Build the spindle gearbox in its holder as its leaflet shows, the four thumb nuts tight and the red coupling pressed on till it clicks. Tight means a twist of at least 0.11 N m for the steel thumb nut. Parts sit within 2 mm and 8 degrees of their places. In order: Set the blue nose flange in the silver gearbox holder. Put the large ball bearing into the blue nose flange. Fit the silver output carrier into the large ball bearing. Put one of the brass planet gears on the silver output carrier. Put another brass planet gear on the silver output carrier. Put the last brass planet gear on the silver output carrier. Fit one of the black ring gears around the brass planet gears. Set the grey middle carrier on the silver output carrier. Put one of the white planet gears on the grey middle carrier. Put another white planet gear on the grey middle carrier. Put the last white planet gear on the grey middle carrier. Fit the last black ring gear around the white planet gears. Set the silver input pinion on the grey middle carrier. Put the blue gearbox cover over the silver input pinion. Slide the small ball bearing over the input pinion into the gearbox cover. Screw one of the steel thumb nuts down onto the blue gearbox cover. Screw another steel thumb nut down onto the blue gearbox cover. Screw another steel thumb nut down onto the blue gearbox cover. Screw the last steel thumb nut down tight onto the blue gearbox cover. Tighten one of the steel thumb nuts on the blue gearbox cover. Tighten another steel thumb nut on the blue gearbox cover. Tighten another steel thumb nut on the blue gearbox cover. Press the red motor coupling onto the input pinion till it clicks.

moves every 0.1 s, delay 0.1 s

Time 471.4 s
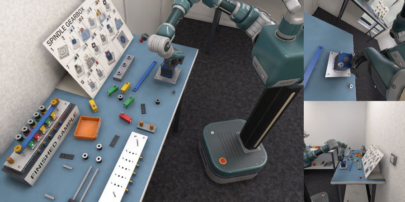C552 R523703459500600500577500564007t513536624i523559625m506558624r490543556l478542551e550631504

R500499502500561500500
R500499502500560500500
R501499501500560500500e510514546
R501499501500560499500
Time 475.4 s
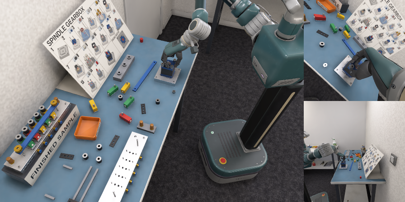C552 R523701460500600501400500500018t515531624i524563626m506564625r490540566l478539559e564633537

R501503499498450500500
R500502498498457501500t500504500i500496500m500495500
R500501499498474501500t500504500i499500499m500496500
R500500500499490500500t500502499i499497499m500499499
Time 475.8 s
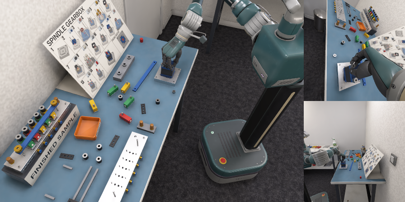C552 R523703460499600501421500438010t515534624i524559626m506558625r490540566l478539559e573643551

Rt500507497i499494498m500498498r500500498l501500498
Rt500510497i499492498m500497498r500500497
Rt500510497r500500497l501501497
Rt500506498i499496499m500499500r500500497
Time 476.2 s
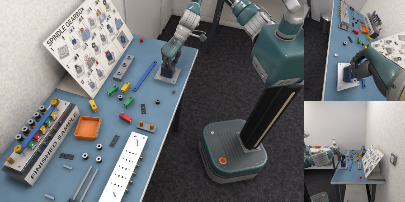C552 R523703460500600500423500436008t516535624i524558625m506557624r490540564l479540558e573644553

Rr500500497l500500498
R501500499500511500500r500500497l500500498e497503498
R501501499501529499500r500500497l500500498e489503493
R501501499501543499500
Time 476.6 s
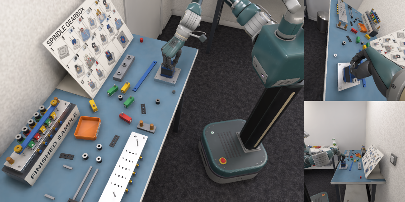C552 R523703460500600500418500443008t515535624i524558626m506558625r490540560l479540555e573644553

R501501500502552500500t501507498i499495498m500498499r500501498l500501498
R501500500502557500500t501508498i499494498m500497499r500501498l500501498
R500500500502560500500t501509498l500501498e470476448
R499500500502561500500r500501499
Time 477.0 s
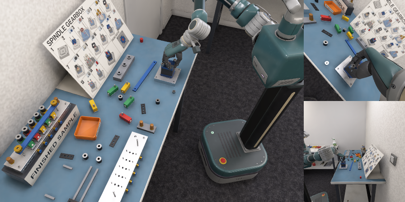C552 R524703460501600499401501511007t515535624i524557625m506557624r490541558l478541552e564640541

R499500501502561500500t502510497r499501499
R500500501502560500500t503511496m500499499r499501499e482485448
R500500501501560500500e489481451
R500499501501560500500e494482455
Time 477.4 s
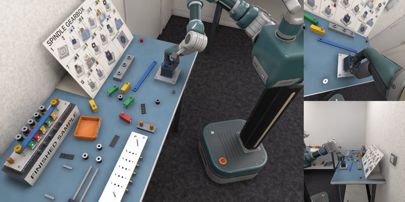C552 R524703460500600500441500580007t514534624i524556625m506556624r490542556l478542551e554633520

R499499501501561500500e496488462
R499499501501561500500
R499499500501561500500e493505482
R499500500500560499500
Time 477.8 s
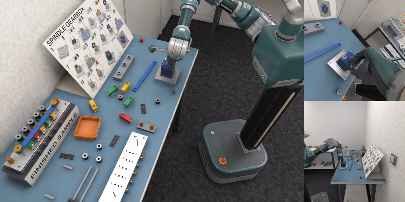C552 R523703460499600500519500598007t513534623i524556625m506557624r490542556l478542551e552628505

R499499500500560500500
R499500500499560500500t505511497i499497499m500497499r500501499
R499499501499561500500
R500499501499561500500
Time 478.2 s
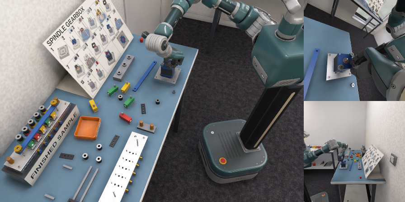C552 R523703460500600501584500554007t514536623i524557625m506558625r490542556l478542551e550632504

R500499501500561500500
R500499501500560500500e509510541
R500499501499560500500t504508498i499494498m499495498e514512549
R500499500499561500500e519516555
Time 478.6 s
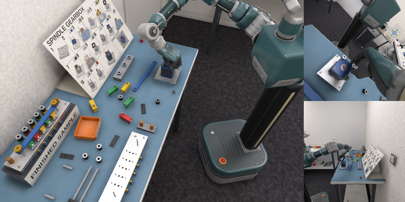C552 R523703460500600501597500475007t515537623i524558626m506559625r490543556l478542551e552635516

R500498500499561501500
R501499500499561500500e529509551
R501499500500559501500e532507547
R501499499499558500500e532506541
